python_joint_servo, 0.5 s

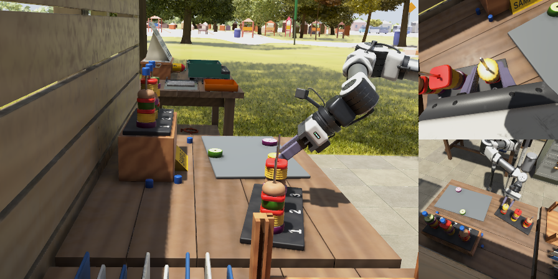R joints 52 101 -97 107 -129 79 93, 860 -76 102, 62 -37 -69, -51 -86 0, 42. Torso joints 569. Base. Camera 1359 780 403, -34 -90 -26, -94 34 3
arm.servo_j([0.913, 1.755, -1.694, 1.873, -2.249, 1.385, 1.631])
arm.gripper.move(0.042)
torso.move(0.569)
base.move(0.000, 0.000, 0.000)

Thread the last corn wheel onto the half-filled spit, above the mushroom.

arm.servo_j([0.900, 1.708, -1.743, 1.856, -2.283, 1.362, 1.645])
arm.gripper.move(0.036)
torso.move(0.568)
